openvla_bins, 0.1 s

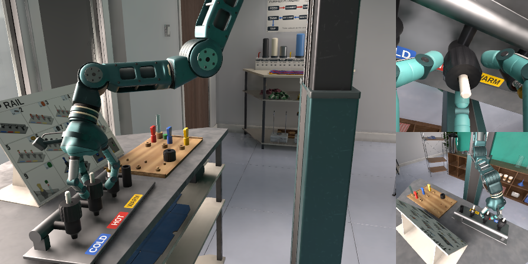R -243 123 796, 6 92 39, 31 -38 87, 49, tips 0 -33 152, 28 16 152, -28 16 153. Base. Camera 439, -3 -96 -29

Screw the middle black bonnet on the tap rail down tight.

128 128 128 127 89 114 84 128 128 128 128 128 128 128 128 128 128 128 128
